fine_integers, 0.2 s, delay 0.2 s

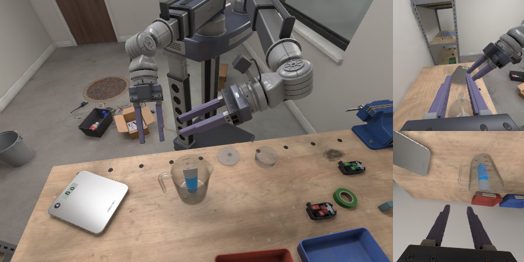R 256 -740 1138, 49 -50 -72, 71 70 0, 40. L 354 -708 1221, -66 -65 -37, -70 71 0, 34. Camera 560 -920 1519, -43 52 -74, 79 61 -3
25629,-74035,113804,9271,22226,-3805,4000,35420,-70770,122114,7555,-18372,5114,3353

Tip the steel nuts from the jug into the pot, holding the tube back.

25651,-74028,109180,9209,22064,-3875,4000,35449,-70810,117509,7488,-18216,5165,3353
